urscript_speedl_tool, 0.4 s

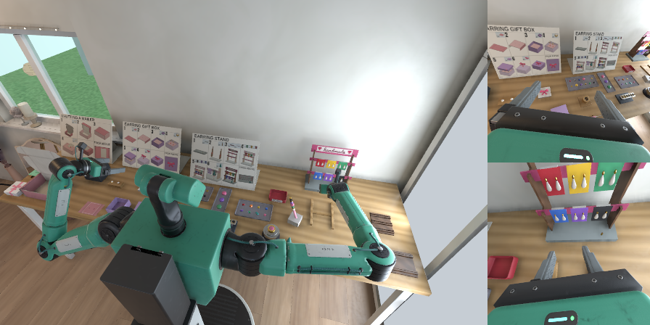R 432 969 910, 6 68 73, 100 -1 -8, 53. L -606 728 842, 47 53 70, 83 0 -56, 110. Base. Camera 1096, -1 65 76, 100 2 0

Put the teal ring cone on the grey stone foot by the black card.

speedl(in_tool([-0.137, -0.129, -0.148, 0.46, 0.10, -0.38]), a=5) # right
rq_move(145) # right
speedl(in_tool([0.000, 0.000, 0.000, 0.00, 0.00, 0.00]), a=5) # left
rq_move(0) # left
set_base([0.000, 0.000, 0.000])
